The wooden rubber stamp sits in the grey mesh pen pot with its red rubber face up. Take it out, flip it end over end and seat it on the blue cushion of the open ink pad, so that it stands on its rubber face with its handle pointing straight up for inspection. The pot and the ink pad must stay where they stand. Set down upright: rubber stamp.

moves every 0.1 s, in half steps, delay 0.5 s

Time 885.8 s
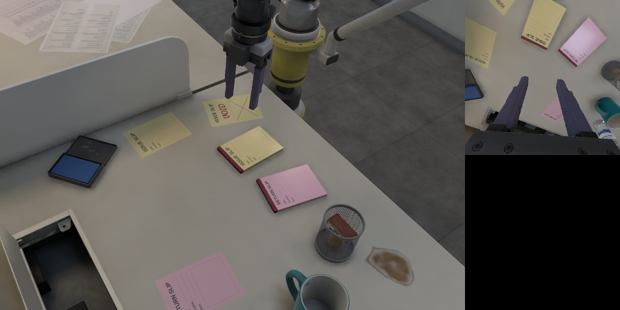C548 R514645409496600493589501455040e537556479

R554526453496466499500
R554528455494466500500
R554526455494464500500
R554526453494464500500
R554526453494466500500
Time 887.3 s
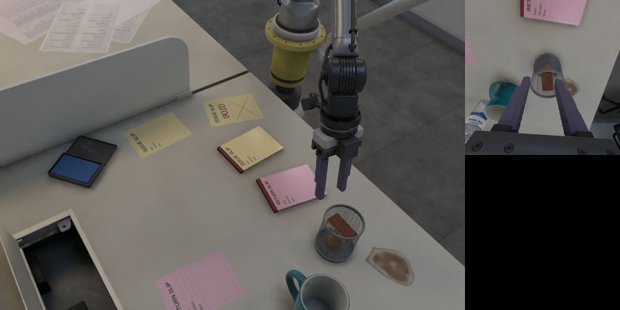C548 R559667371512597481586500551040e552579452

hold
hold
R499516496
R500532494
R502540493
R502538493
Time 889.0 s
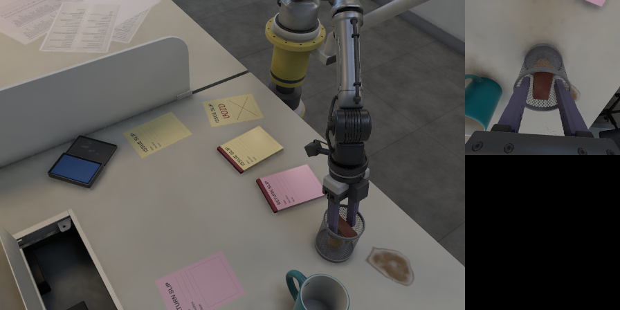C548 R563684365514597480582500557040e554592444

R500496500
R500482500
R500462500
R501442502
R499426502
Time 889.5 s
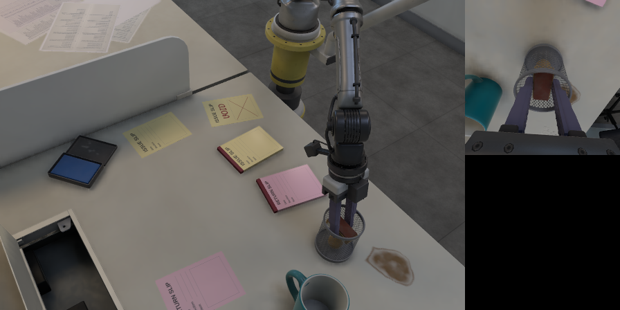C548 R563684365514597480582500557029e554592444

R491412504502500501500
R479408508507498504500
R451430517515494510500
R425460528523492517500
R412488534528490521500
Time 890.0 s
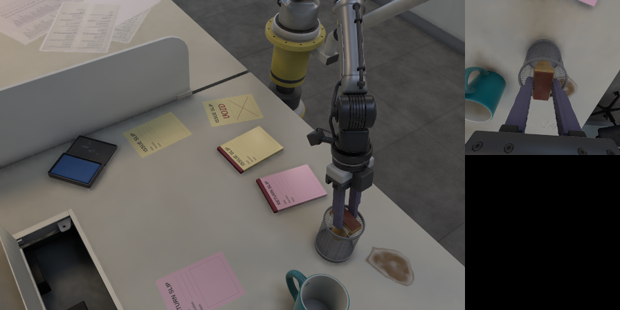C548 R563672366514597480582500557029e554586447

R408506535529490523500
R408516535528490521500
R406520535527490522500
R406524537527490524500
R408524535526490526500
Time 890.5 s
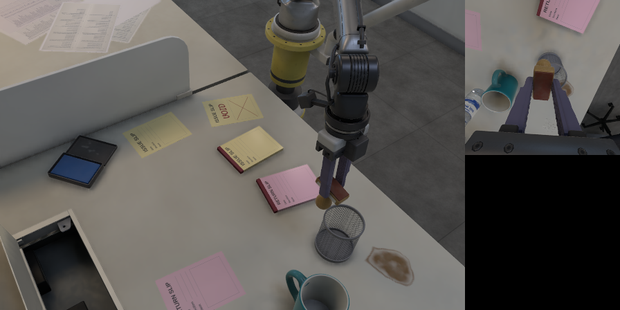C548 R547656371503600496579500561029e549586446

R408526535526490526500
R408528535525490524500
R408532535525490524500
R406532535524490527500
R408534535524490527500
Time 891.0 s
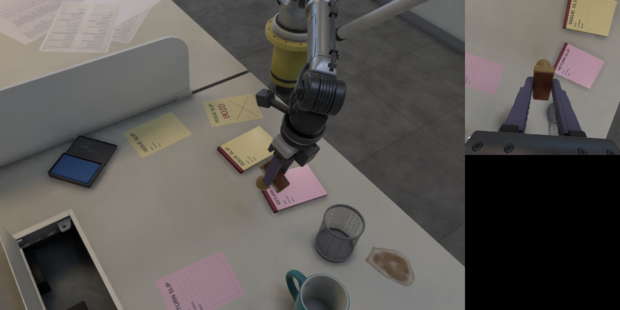C548 R522662381480596521573500569029e543598440

R408536535524490527500
R409536532522490527500
R413538531520490528500
R425540528517490525500
R440540522513492519500
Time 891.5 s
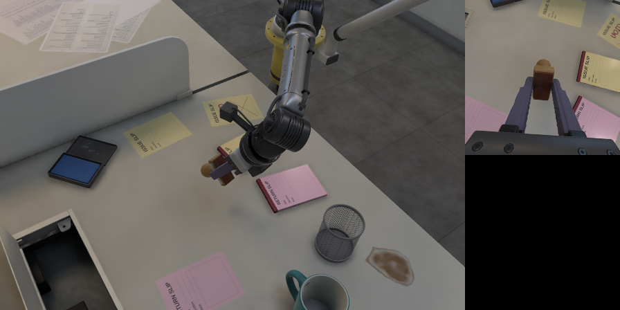C548 R493672392453578541565499576029e537610437

R458538515509496512500
R475534509506498507500
R490520503503498503500
hold
hold
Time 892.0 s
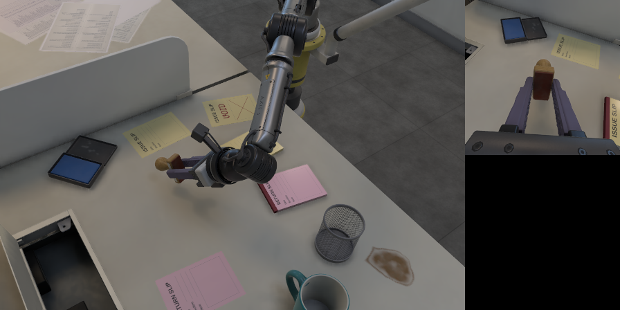C548 R474681399435560547559500581029e531621437

hold
R500514500
R500526500
R500528500
R500524500
R500520500
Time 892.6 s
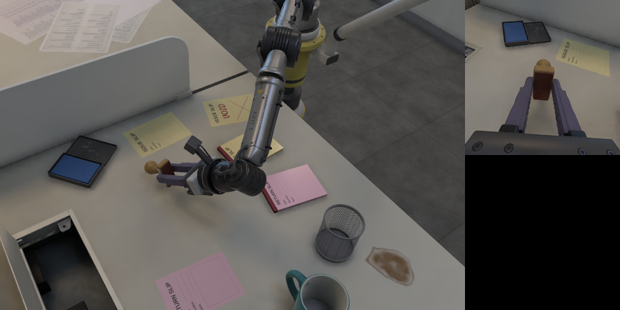C548 R470686400433556548558500581029e530626436

R500514500
R500506500
hold
hold
R500502500500500500521
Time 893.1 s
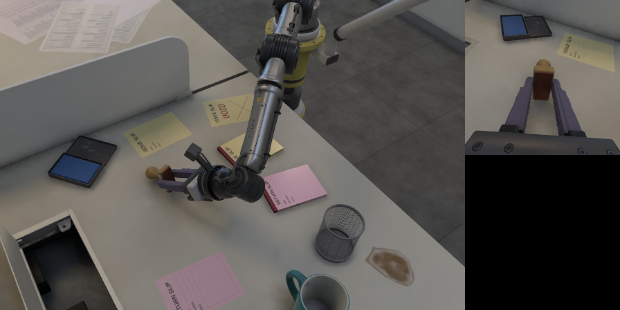C548 R470693400433556548558500581029e530631436

hold
hold
hold
hold
hold
R500500500497500497500
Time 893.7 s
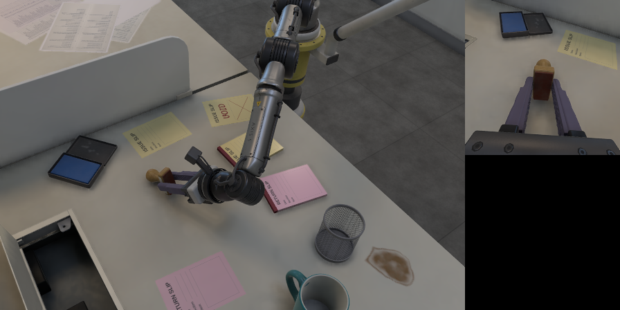C548 R470694400433556548558500581043e530632436

R500500500494500493500
R500500500490500486500
R500502500484500477500
R500502500480500472500
R500502500480500470500
R500502500480500470500
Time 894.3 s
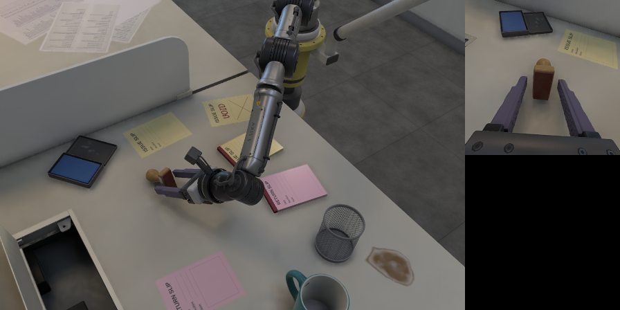C548 R470694400434558547558500581050e529630436

R500502500478500471500
R500502500478500471500
R502502499480500470500
R501502498480500470500
R499500498479500468500
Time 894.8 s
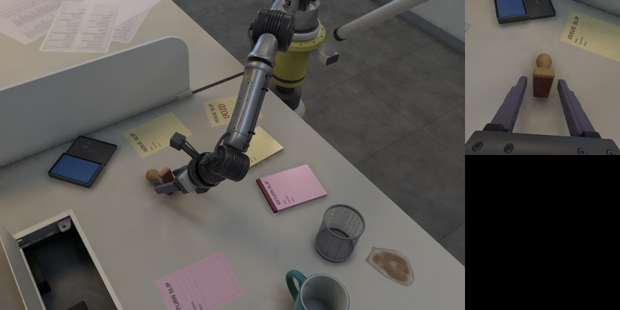C548 R470694400450578536558500581050e523613441

R500500500479500468500
R502500499480500470500
R502502501480500470500
R500500500478500471500
R500500500478500471500
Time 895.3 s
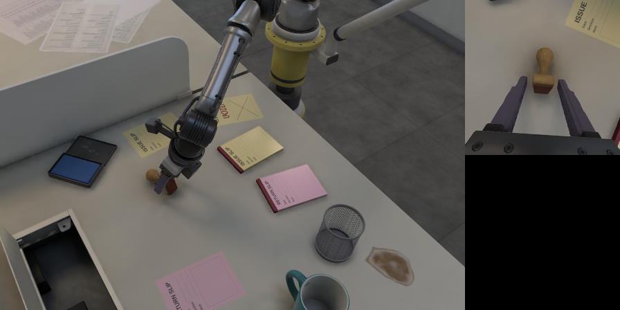C548 R471695400478596516558500581050e514603448

R502500499480500470500
R502500499480500470500
R501498498478500471500
R501498498478500471500
R502500499480500470500
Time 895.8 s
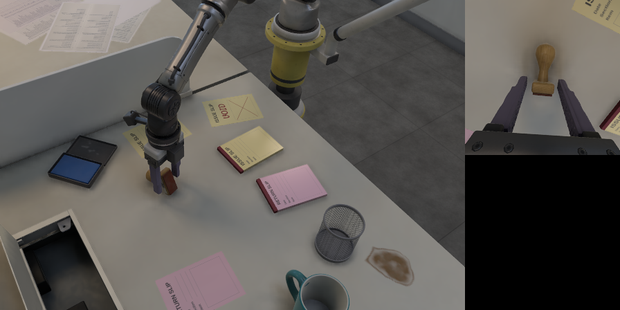C548 R471695400503600498558500581050e504599456

R500500500480500470500
R500498500480500470500
R500498500480500470500
R500498500480500472500
R500498500482500478500
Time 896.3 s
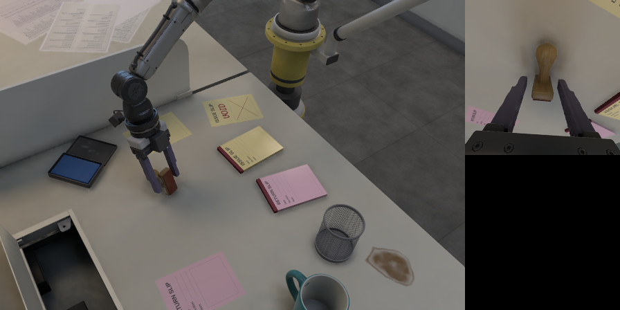C548 R471695400530593478558500581050e494603462

R500500500487500483500
R500500500493500489500
hold
R500500500
hold
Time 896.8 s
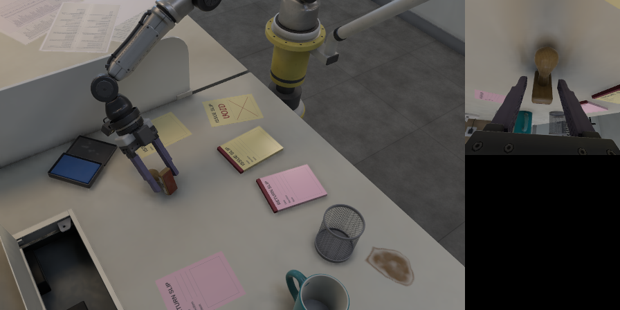C548 R471694400555574461558500581050e485614467

hold
R500500500500500500460
R500500500500500500460
R500500500500500500460
R500500500500500500464
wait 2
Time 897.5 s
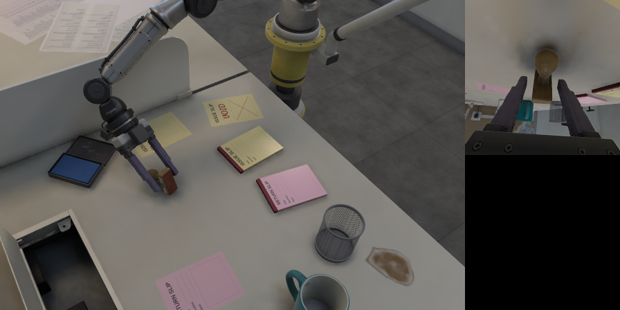C548 R471694400558570458558500581050e484616467

R498490501501500502500
R494472502503500503500
R486462504509498510500
R476460504516494521500
R469468506518494528500
R463480508520494530500
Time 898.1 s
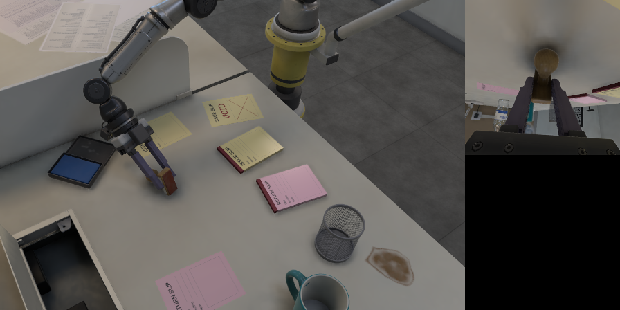C548 R471693400558570458558500581029e484615467

R463492508520494530500
R463498508520494530500
R463498508519494532500
R463500508519494532500
R460498506519494532500
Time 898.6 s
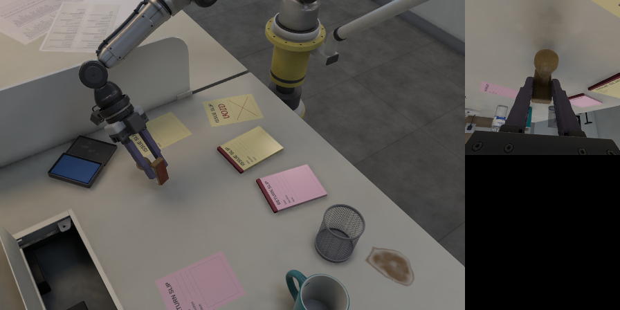C548 R464684401544585471555500584029e488608466

R463500508519494532500
R463500508517494533500
R463498508517494533500
R463498508517494533500
R462498506517494533500
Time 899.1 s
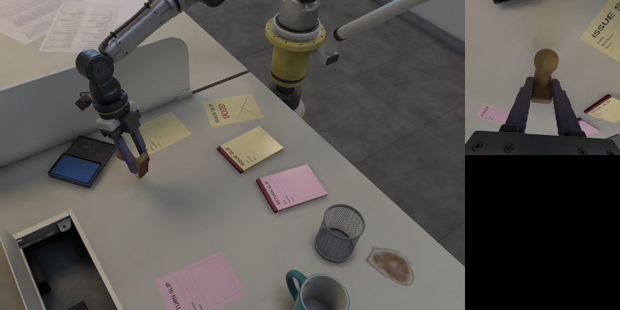C548 R454684403520597489550500587029e492607461

R461498508517494533500
R463498508515492533500
R463498508515492533500
R462496506515494533500
R460496506513494534500
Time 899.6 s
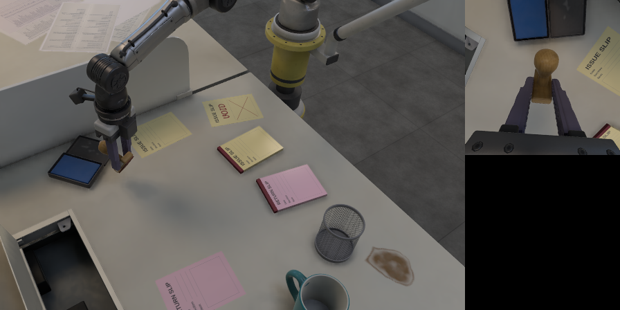C548 R443684406486599507544500590029e497607457

R462496506514494536500
R463496508514494536500
R463498508513494534500
R462498506513494534500
R462500506514494536500
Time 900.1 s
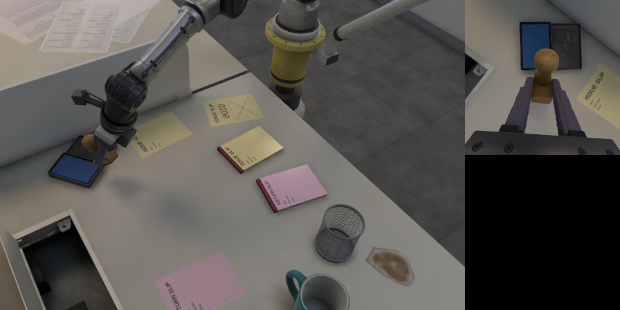C548 R432683408455587519538500592029e501609453

R463506508513494534500
R465512507511494534500
R470518506508494529500
R482526503505496519500
R490524501504498509500
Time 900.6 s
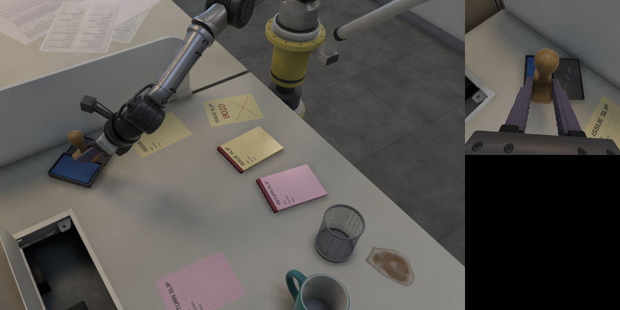C548 R423682409431568525534500594029e504615450

R496512501
R498502501501500502500
R500500500
hold
R500506500
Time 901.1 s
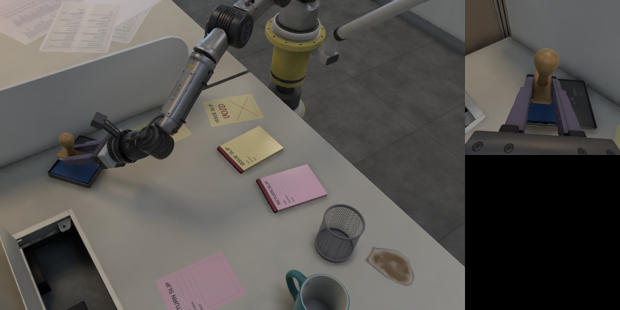C548 R415688411415546526529500596029e504626449

R500520500
R502526499
R502522499
R500518500
R500514500
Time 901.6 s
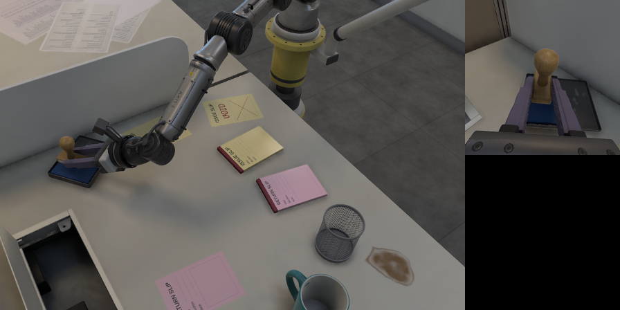C548 R415689411415545526529500596029e504627449

R499508498
hold
hold
R501504502500500500511
R502500501
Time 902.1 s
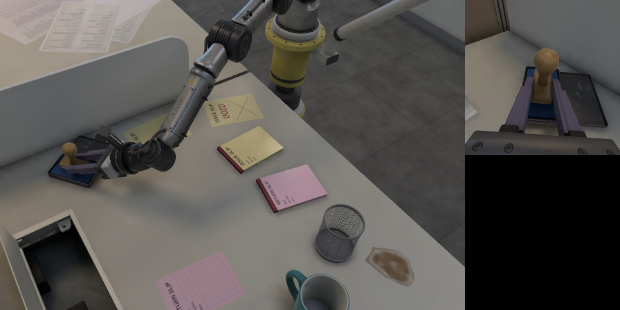C548 R415694411415545526529500596029e504632449

R508484498
R517468493500500500540
R528454490
R541444489
R550436487
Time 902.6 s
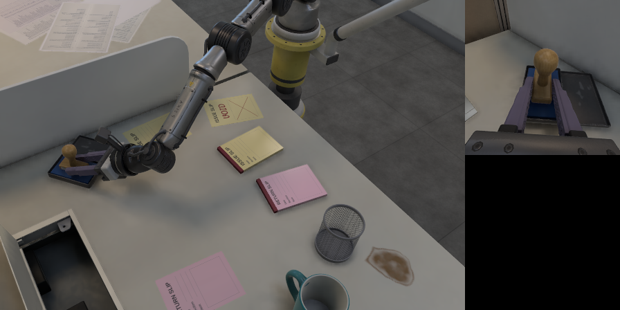C548 R415694411415545526529500596040e504632449

R552436484
R540450487
R527466493
R514484496
R506494498
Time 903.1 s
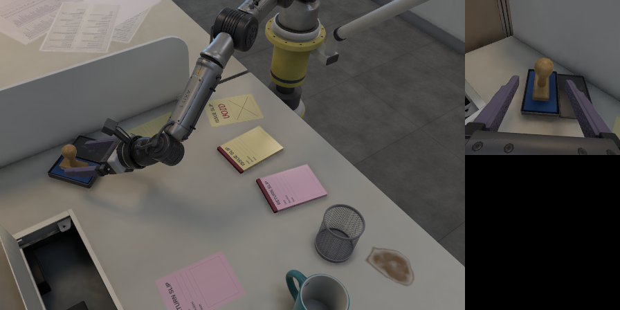C548 R424681408414545526529500596080e509618447

hold
hold
hold
hold
hold
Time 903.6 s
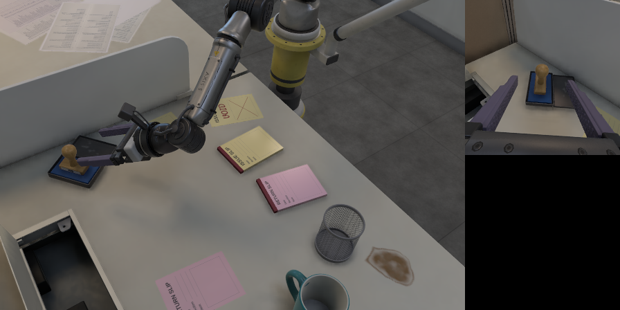C548 R431673406415545526529500596080e514611447

hold
hold
hold
hold
hold
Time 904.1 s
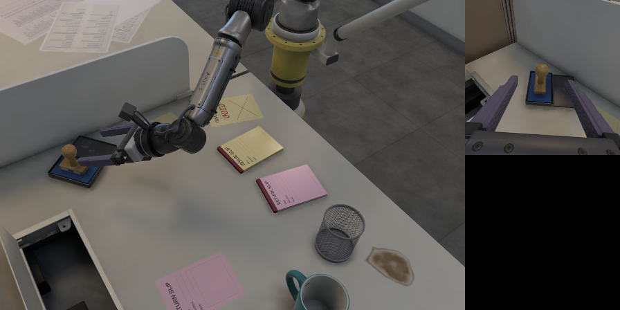C548 R431673406415545526529500596080e514611447

hold
hold
hold
hold
hold
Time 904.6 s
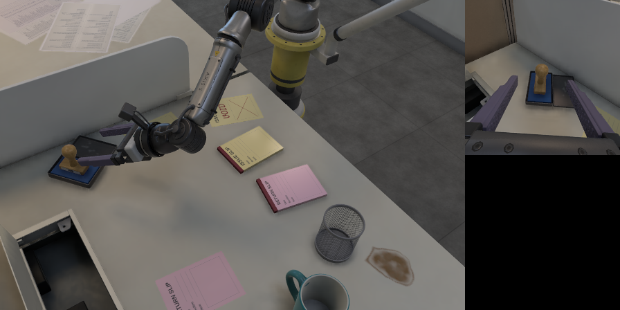C548 R431673406415545526529500596080e514611447

done
